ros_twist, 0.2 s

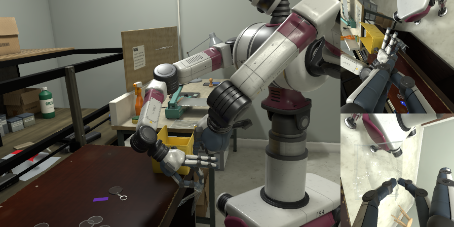R 478 27 775, -61 43 -67, -55 38 74, 0, tips 0 -10 146, 23 94 136, 0 7 148, -23 91 138. L 541 169 951, -17 -65 -74, 20 72 -67, 0, tips 0 -26 136, 23 -9 156, 0 -33 156, -23 -9 156. Camera 989 828 1292, -45 -85 -28, -88 48 -6

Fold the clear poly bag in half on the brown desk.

right_twist: {linear: {x: 0.058, y: -0.058, z: 0.008}, angular: {x: -0.05, y: -0.05, z: 0.00}}
right_gripper: {position: 0.000}
right_thumb: {thumb_x: 0.000, thumb_y: 0.000, thumb_z: 0.000}
right_index: {index_x: 0.000, index_y: 0.000, index_z: 0.000}
right_middle: {middle_x: 0.000, middle_y: 0.000, middle_z: 0.000}
right_ring: {ring_x: 0.000, ring_y: 0.000, ring_z: 0.000}
left_twist: {linear: {x: 0.000, y: 0.000, z: 0.000}, angular: {x: 0.00, y: 0.00, z: 0.00}}
left_gripper: {position: 0.000}
left_thumb: {thumb_x: 0.000, thumb_y: -0.001, thumb_z: -0.006}
left_index: {index_x: 0.000, index_y: 0.000, index_z: 0.000}
left_middle: {middle_x: 0.000, middle_y: 0.001, middle_z: 0.005}
left_ring: {ring_x: 0.000, ring_y: 0.000, ring_z: 0.000}
